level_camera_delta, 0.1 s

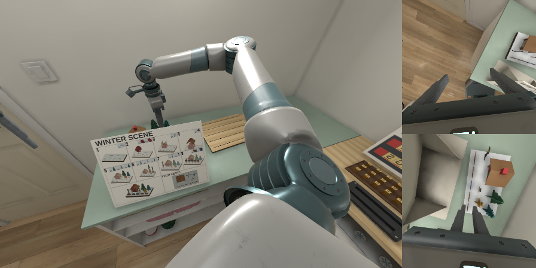R -202 447 529, 0 100 0, -45 0 89, 22. L -569 320 227, 0 100 -1, 61 1 79, 128. Base. Head -47 44. Camera 628, 0 70 72, 100 0 0

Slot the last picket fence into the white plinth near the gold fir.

R474456486500500500500 L500500500 B500500500 E501500
